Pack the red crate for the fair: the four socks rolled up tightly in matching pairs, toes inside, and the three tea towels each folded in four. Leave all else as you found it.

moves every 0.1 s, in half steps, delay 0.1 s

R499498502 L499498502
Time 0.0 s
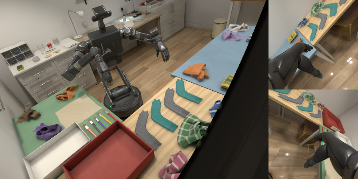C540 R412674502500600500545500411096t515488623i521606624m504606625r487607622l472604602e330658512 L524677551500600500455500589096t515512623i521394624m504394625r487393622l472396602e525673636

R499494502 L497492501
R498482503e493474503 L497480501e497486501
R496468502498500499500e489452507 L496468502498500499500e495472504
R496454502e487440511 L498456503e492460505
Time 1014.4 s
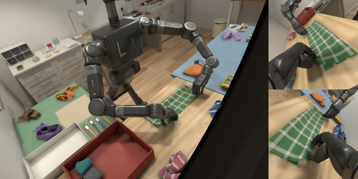C540 R512702399500600500573500568046t515517625i521577626m504578625r487578622l473579610e421647392 L571697452492600494578510562000t516454621i521441626m504445624r488448622l472446609e574618532

R497512501t500502500i500497500m500497500r500497500
R497512501501500498500t500507499m500499499r500493500l500495499
Rt501514498i500494499m500497499r500494500l500494499
R496512500504500498500t501521496i499491498m500496499
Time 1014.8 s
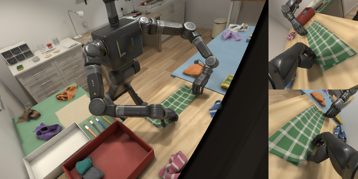C540 R513702399500600500573500568045t515516624i521576626m504576625r487575622l473578610e421647392 L571697452492600494578510562000t516454621i521441626m504445624r488448622l472446609e574618532

R496512500505500496500t501522496i499491498
R495510501505500496500t501517497i500492499m500496500r500498500l500498500 Lm501505498
R495508501505500496500t501510498i500494499m500495500r500496500l500497500
Rt501506499i500493499m500495500r500495500l500495500 Lr500501500
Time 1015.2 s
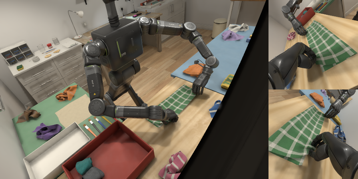C540 R513703399503600502573497568017t516538620i520568624m504572624r487572622l473573609e421648393 L571697452492600494578510562000t516454621i521441626m504445625r488448622l472446609e574618532

R494506499501500498500t500504499i500493499m500495500r500495500l500495500
R494506499501500498500t500504499i500494499m500495499r500496500l500495500
R492506498504500498500i500494499r500497500
Rt500503499m500496499r500497500l500497500
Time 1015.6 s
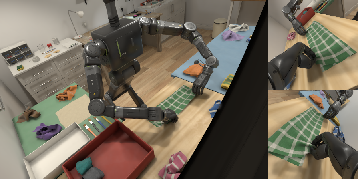C540 R513703400505600504573493568006t517544619i521563624m504567624r487566622l472568609e420648393 L571697452492599494578510562000t516454621i521441626m504445625r488449622l472446609e574618532

R492506498501500498500i500495499m500496500
R494506499501500498500t500503500i500495499r500498500
R493506496503500499500i500494499m500496500l500499500
Rt500503500r500498500l500498500
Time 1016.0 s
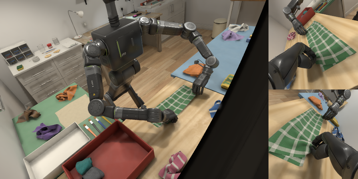C540 R513703400508600506573490568003t517545619i521562624m504565624r487563622l472565609e419649394 L571697452492599494578510562000t516454621i521441626m504445625r488449622l472446609e574618532

R494506499500500500500t500504499i500493499m501495500r500498500l500497500
R494506499r500497500
Rt500505498i500492498m500495499l500498500
Rt500506498m500495499r500498500l500498500
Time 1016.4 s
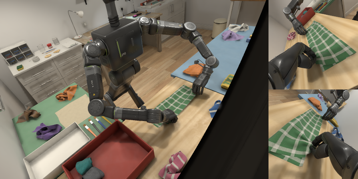C540 R513703400509599508572489568001t517545620i521561625m504563625r487560622l472562609e419649394 L571697452492599494578510562000t516454621i521441626m504445625r488449622l472446609e574618532

Ri500492498r500498500
R492504498m500495499
R492500498l500499500
R491496499t500507497i499491497m500494498r500499500
R492490502r500499500l500498500
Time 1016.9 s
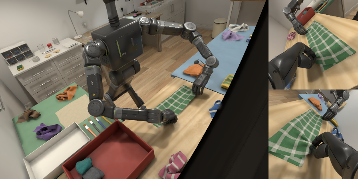C540 R513703399508599507572489568000t516546620i521560625m504561624r487558622l472560609e419649394 L571697452492599494578510562000t516454621i521441626m504445625r488449622l472446609e574618532

R489480503i499491497
R488474504r500499500
R489480503t501508497
hold
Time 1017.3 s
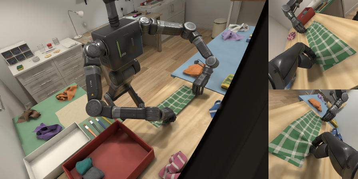C540 R511699400508599507573489568000t516546620i521560625m504560624r487556622l472558609e417648393 L571697452492599494578510562000t516454621i521441626m504445625r488449622l472446609e574618532

Ri500490497
R497498501m500496499r500499500
hold
R496492502l500499500 L496492502
R492486505t501509497m500495499 L494486506
R489480510 L491480511
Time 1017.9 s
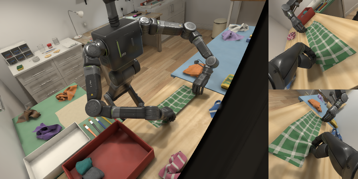C540 R511698401508599507573489568000t516546621i521560625m504560625r487555622l472558609e416648392 L571697452492599494578510562000t516454621i521441626m504445625r488449622l472446609e574618532

R487474513i499489496 L490476513
R486470515t501510496m501495498r500499500l500499500 L486474515
R485470517i499488496 L485472517
R484472519 L484472519
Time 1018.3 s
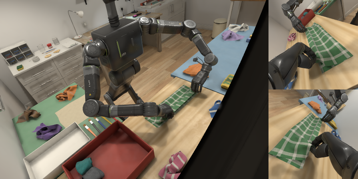C540 R509693403508599507573489568000t516546621i521560625m504559625r487555622l472557609e413646391 L569693454492600494578510562000t516454621i521441626m504445625r488449622l472446609e574616536

R483472520m500494498r500499500 L484472519498498499500
R480472521 L483474520
R482474522 L482474522
R480476521l500499500 L482476522
